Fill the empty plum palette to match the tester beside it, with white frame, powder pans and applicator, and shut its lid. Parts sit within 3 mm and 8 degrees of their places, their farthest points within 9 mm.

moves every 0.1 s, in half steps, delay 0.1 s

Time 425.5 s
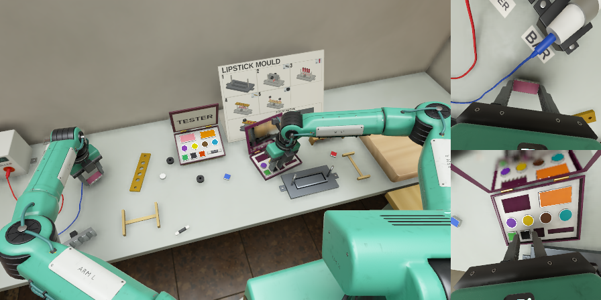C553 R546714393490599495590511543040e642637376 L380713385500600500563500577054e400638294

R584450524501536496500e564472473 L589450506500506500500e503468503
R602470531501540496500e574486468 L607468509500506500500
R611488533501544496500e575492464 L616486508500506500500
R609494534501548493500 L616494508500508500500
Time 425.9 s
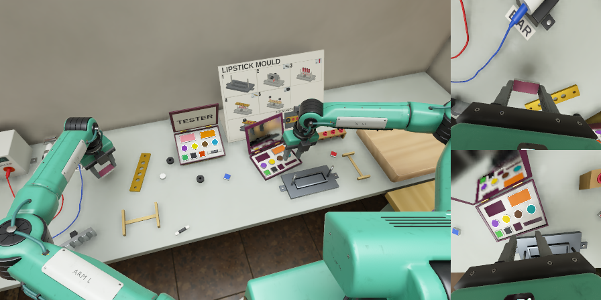C553 R565705399492600498598508518040e658632368 L400704386499600500566501575054e400632294

R611498533501550493500 L616498508500508500500
R611502533500550494500 L616498508501508498500
R606510532500546494500 L614498510501508498500
R598518530498542493500e539506472 L614498510500510500500e528490544
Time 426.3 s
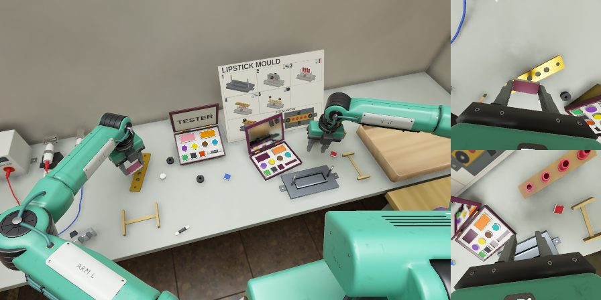C553 R588706406496600501598504482040e672633360 L424704388499600500571501571054e403631299

R577530523498538493500 L614498510498510499500e531488547
R552538515498532496500 L616498508498510499500e534492550
R528536508500520497500 L614498507500510500500e537496552
R512526502501510498500 L613498509500510500500e540494552
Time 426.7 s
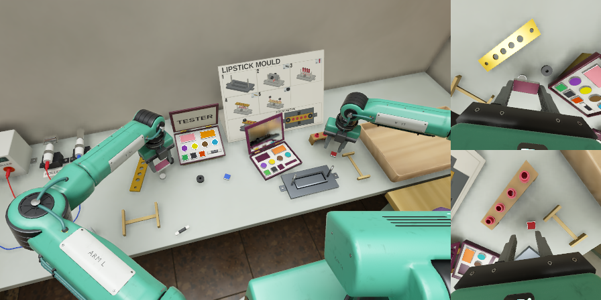C553 R603713411500600500591500457040e676635357 L448704390499600500576501565054e410629309

R501512498 L613496509501510498500e546496557
R500502497500500500500 L614498507501510498500e549500557
L614498507500510500500e556502560
L613498511500508500500e562498560
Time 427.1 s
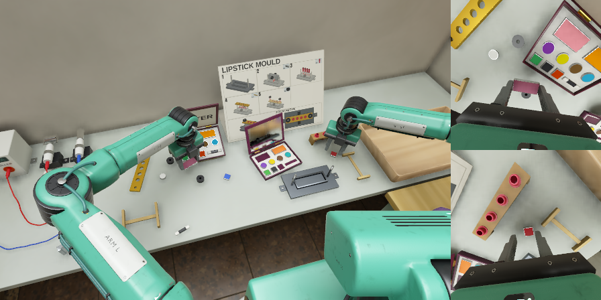C553 R603715411500600500589500455040e676636357 L473704392499600500580501560054e420628321

L613498514501508498500e566498558
L612498516501508498500
L611498520500510500500
L609498523500510500500
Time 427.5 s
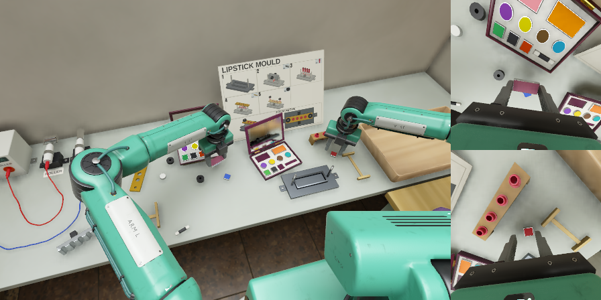C553 R603715411500600500589500455040e676636357 L497704396499600500584501555054e435628333

L609498529501508498500
L606500532501506498500
L604506532500506500500e596516544
L596514531502506501500e596520538
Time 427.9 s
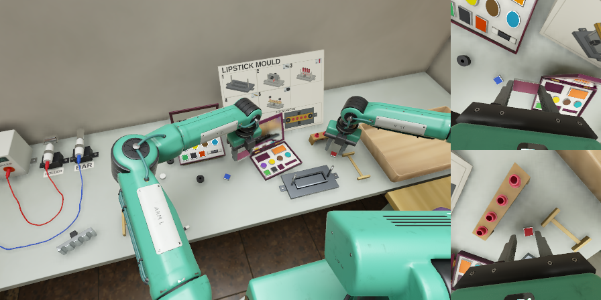C553 R603715411500600500589500455040e676636357 L520705402499600500587501550054e455630343

L576526525503506500500e578526529
L551536517501506498500e559532520
L525534508e535524511
L509524502e516522506
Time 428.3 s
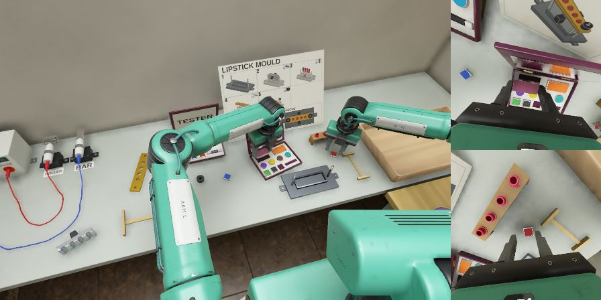C553 R604715411500600500589500455040e676636357 L535711407498600500589502546054e467635348

L501512498e506516502
Le503506500
hold
hold
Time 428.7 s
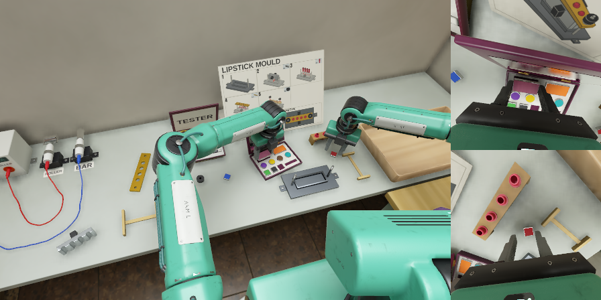C553 R603715411500600500589500455040e676636357 L535714408499600500589501546054e468636348

hold
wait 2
R497498497 L497500497
R495498496 L494500498
hold
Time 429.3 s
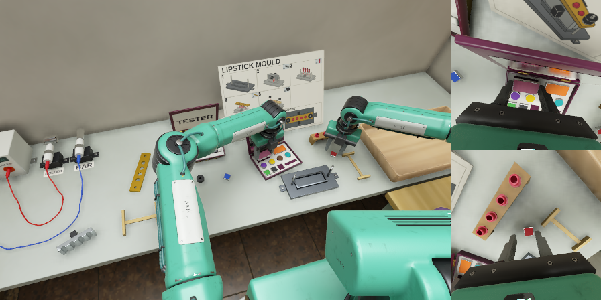C553 R603715411500600500589500455040e676636357 L535714408499600500589501546054e467636348

R497498497
L498498496
hold
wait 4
L500504497
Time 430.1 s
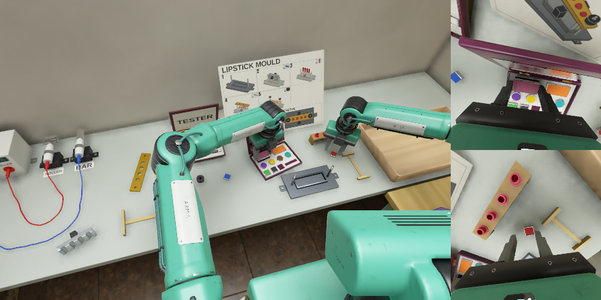C553 R603715411500600500589500455040e675636357 L535714408499600500589501546054e467636348

L500510497502500501500
L500510497
L498508499
L498506499
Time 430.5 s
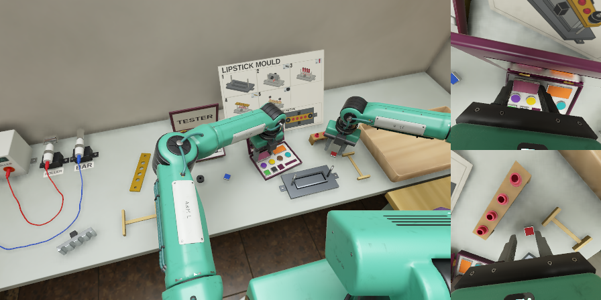C553 R603715411500600500589500455040e675636357 L535716408498600501589502546054e468637348

L500506497
hold
hold
hold
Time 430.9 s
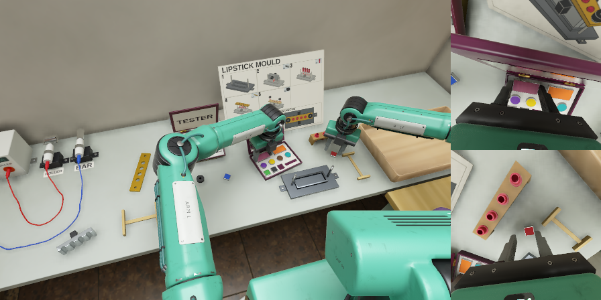C553 R603715411500600500589500455040e675636357 L535717408498600501589502546054e468638348

R507508498500500500492 L500500497501500498510
R515518497 L500500497501500498504
R513520497
R504514498
R498508499 L497498497
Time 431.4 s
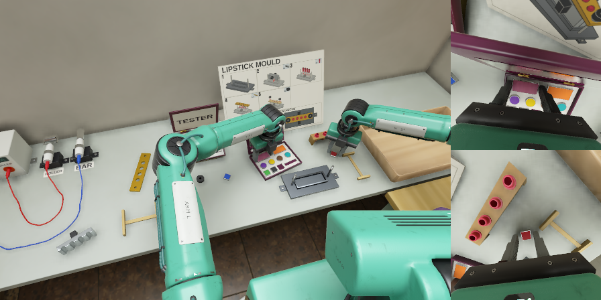C553 R605719411500600500589500455032e676638356 L535717408499600501589501546058e467638348

hold
hold
R500498497500500500487
hold
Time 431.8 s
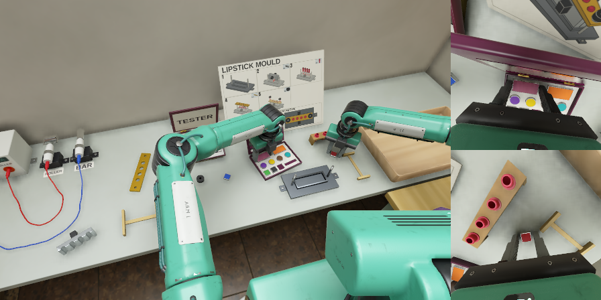C553 R605720411500600500590500455028e676638356 L535717408499600501589501546058e467638348

hold
R497498497501500498496
hold
hold
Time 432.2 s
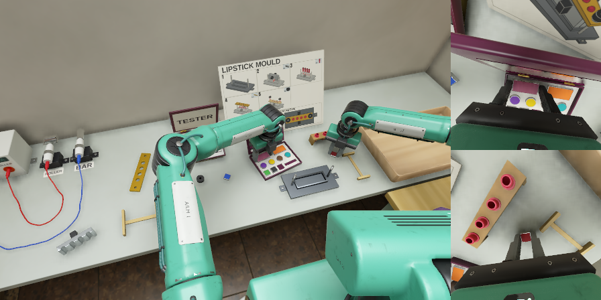C553 R605720411500600500590500455021e676638357 L535717408499600501589501546058e467638348

R500498497
hold
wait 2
R490486497500496500500 L500482497
R478472495500492500500 L497466495500498500469
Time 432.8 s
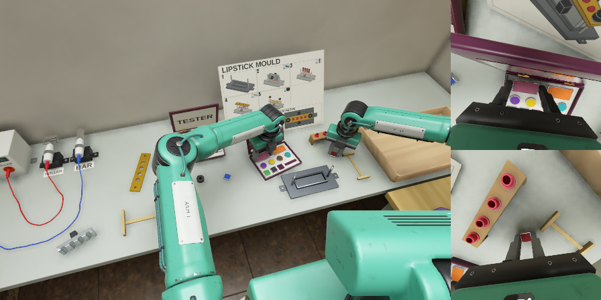C553 R605719411500600500590500456021e676638357 L535716408499600501589501546058e467637348

R458458488500482503500 L481450479500488500500
R439450483502472504500 L462444461500476500500
R421448478502464504500 L441452443500466500500
R410456474502458504500e456480531 L429468430500462500500
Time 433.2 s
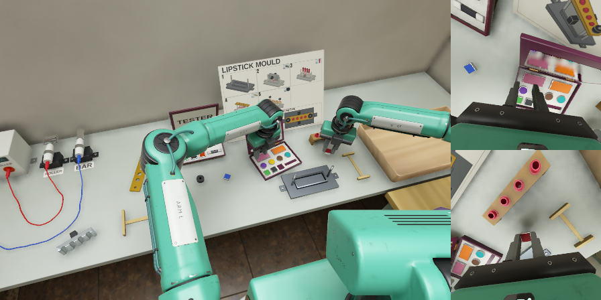C553 R593710408498600501596502474021e672635360 L528706401498600501581501559027e457629344

R404470472500454506500e448482534 L424486423498458499500
R401480472501452508500 L423494420498454499500
R399492468499452507500 L423498420500450500500e419478450
R400500466499454507500 L423498420500448500500e423478446
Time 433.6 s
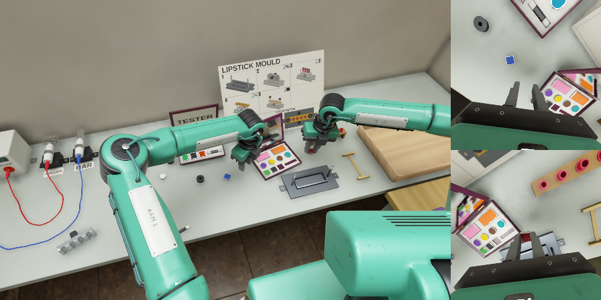C553 R572706403493600499599507508021e660632367 L512704385499600501557500582027e438624334

R406510468500456506500 L422498419498446499500
R415520473499458507500 L422500419498444499500
R434528479498464506500 L423500420498444499500
R458534485499470504500 L425498421500446500500
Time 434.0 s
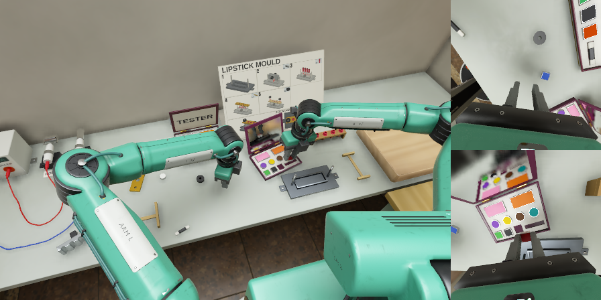C553 R554710397490599495592511537021e648636374 L496704368500600500520500598027e421621320

R478530492500482503500 L425498421499446502500e434492423
R493524496 L425498421499448502500e438494419
R500512497500498500500 L425498421500450500500e438500409
L427502423500452500500
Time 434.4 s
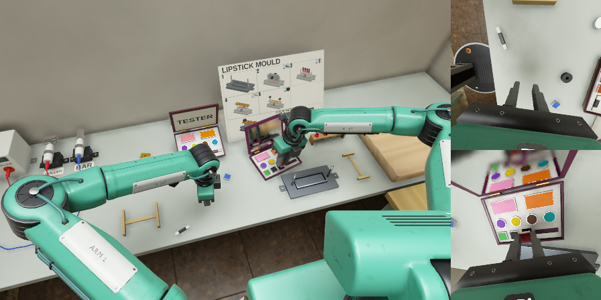C553 R551715397489599494588512545021e645639375 L479704352500600500482500598027e407620301

L430508425500456500500
L434516432499460502500
L448526446499464502500
L464532462500470500500
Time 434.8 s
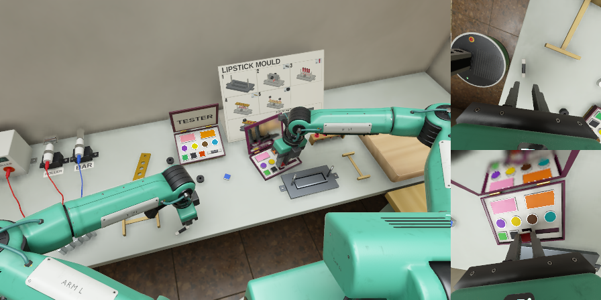C553 R551715396489599494588512545021e645639375 L466708338500600500453500588027e397625282

L482530477500482500500
L495522491499492502500e497504500
L500512497e502498510
hold
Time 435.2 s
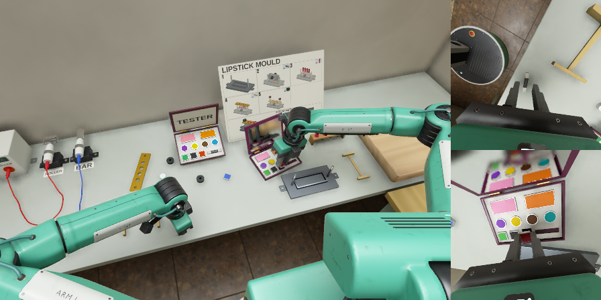C553 R551715397489599494588512545021e645639375 L463713335499600500445500584027e395627279

hold
R501498498
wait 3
L503498500
R504498498 L506498500
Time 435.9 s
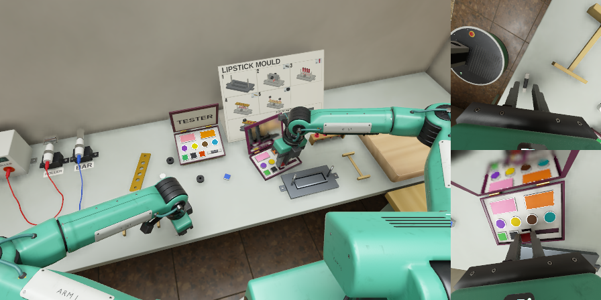C553 R551715397489599494588512545021e645639375 L463713335499600500446500584027e396627280

hold
hold
L501498498
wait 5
R501506498
R500512497
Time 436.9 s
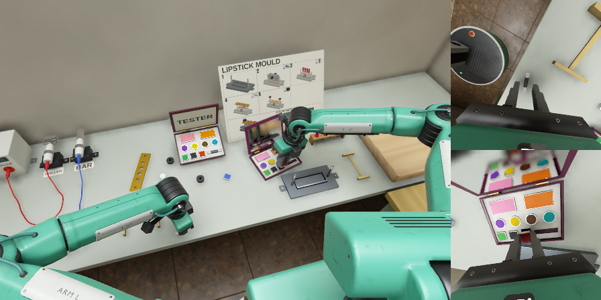C553 R552715397489599494588512545021e645639375 L463713336499600500446500584027e396627280

R500512497
R501508498
R501506498
R501506498
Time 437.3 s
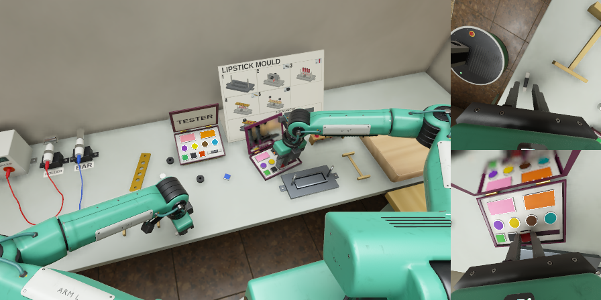C553 R552718396489599494588512545021e645640375 L463713336499600500446500584027e396627280

hold
hold
hold
R501498498500500500510 L501512498501500498492
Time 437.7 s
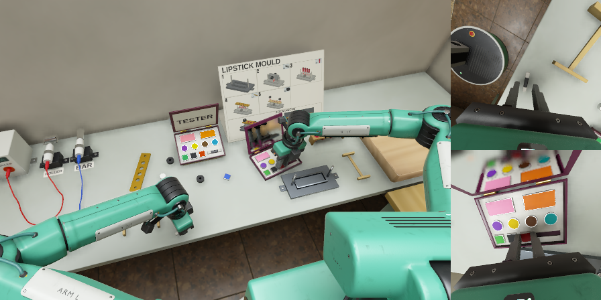C553 R552719396489599494588512545021e645641375 L463713336499600500446500584027e396627280

R501498498500500500504 L501522498
L500524497
L500516500
L501508498e500512506
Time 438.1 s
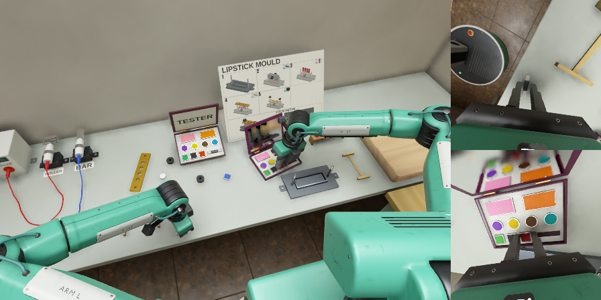C553 R552719397489599494588512545025e644641375 L463718336500600500445500584019e396630281

Le499510502
hold
hold
L501498498500500500488
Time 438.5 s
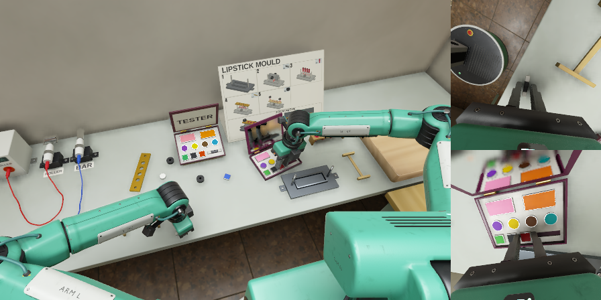C553 R552719396489599494588512545025e644641375 L463718336500600500446500584019e395631281

hold
hold
hold
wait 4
R503482500 L503482500
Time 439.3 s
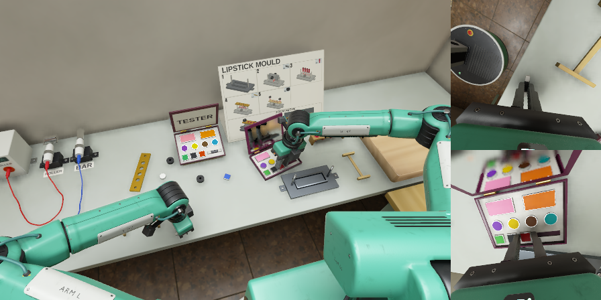C553 R552719396489599494588512545025e644641375 L463718336500600500446500584008e395631281

R507464498501500498540 L507464504
R516444484501500498540e514466493 L524446515500502500500
R525434464503500497540 L547438529
R536440439503500497540 L569450545
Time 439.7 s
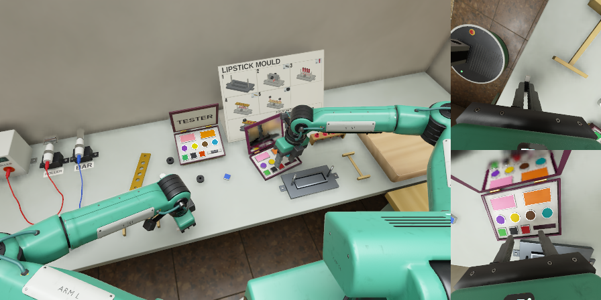C553 R554708393491599495589511545072e648634373 L468708339500600500446500584008e397626285

R542458415501500496538 L586468556500502500500e555468606
R550472409502500494500 L592486562e564476611
R557478407502500494500 L594494563500502500500e573480609
R565482411502500494500 L593498560500504500500
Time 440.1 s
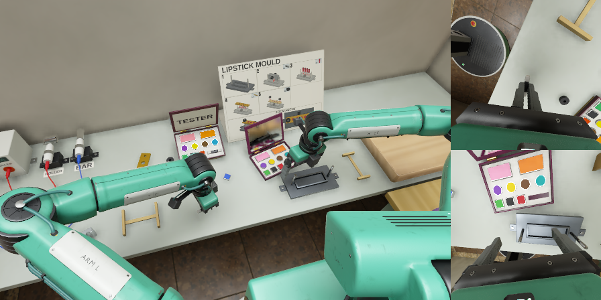C553 R564701375494600497589507546110e658630368 L487705352500600499447501585008e410621307

R571482416502500494500e561486462 L593496560
R576482422502500494500 L593500560
R573484431502500494500 L592500562503502500500
R563486443502500494500 L592500562502504501500
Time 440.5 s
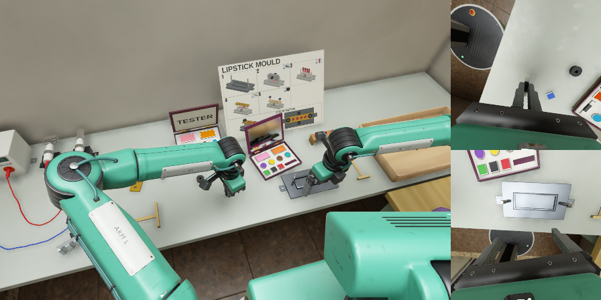C553 R579698359498600500589502546110e672628359 L507704365500600499449500586008e428621325

R552488457501500496500 L592498562
R536492470 L589498562501502498500e590508560
R522494480 L589498562501504498500
R509496489 L589498562
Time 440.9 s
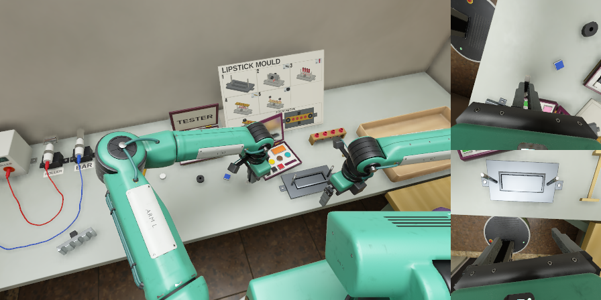C553 R587696353499600500589501546110e680628352 L526704378499600499451500587008e447622338

L590500560503502500500
L590500560503502500500
L588502560
L586508559500502500500
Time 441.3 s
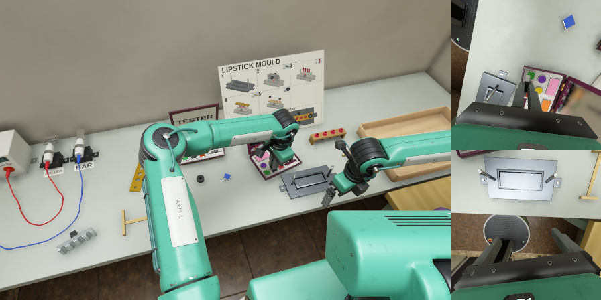C553 R588696352499600500589501546110e680628352 L546705391499600500452500588008e468627347

L580514554
L562526541503502500500
L542534530
R497498497501500498500 L520532517503502500500
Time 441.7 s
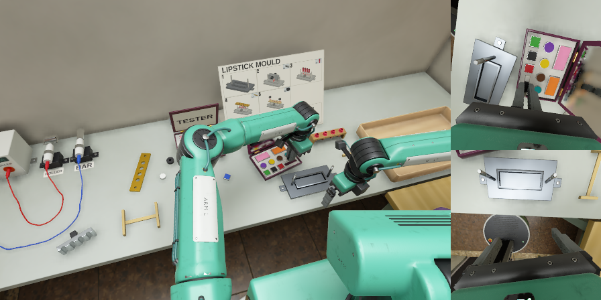C553 R588696352499600500589501546110e680628352 L560710401499600499453500588008e485634350

L506524505
L498512499
R500498497
L498498499
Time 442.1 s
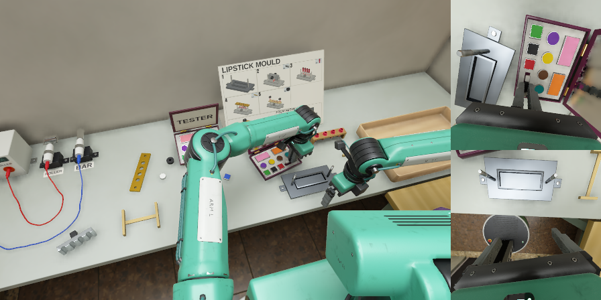C553 R588696352500600500589500546110e679628352 L562714402499600500454500589008e487636350

hold
hold
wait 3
R497498497 L495496496
R495498496
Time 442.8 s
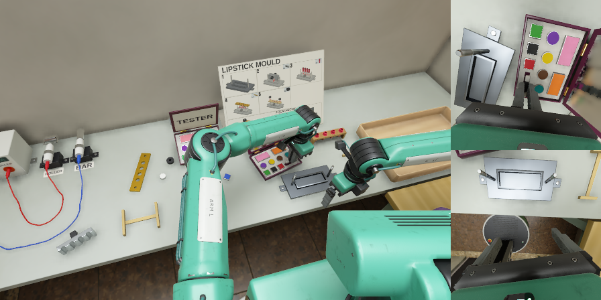C553 R588696352500600500589500546110e679628352 L562714402499600500454499589008e487636350

hold
hold
hold
hold
hold
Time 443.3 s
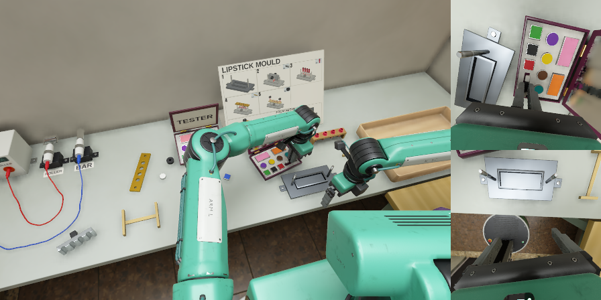C553 R587696352500600500589500546110e679628353 L561713402499600500454499589008e487636350

hold
L498506496
L497512495
L497512495500502497500
L498510496
L500508497
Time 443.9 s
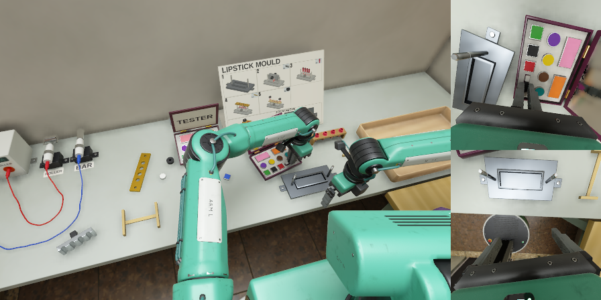C553 R587696352500600500589500546110e679628353 L561716401500600500455500589008e486638350

L500506497
L500506497500500500497
L500504497500500500506
hold
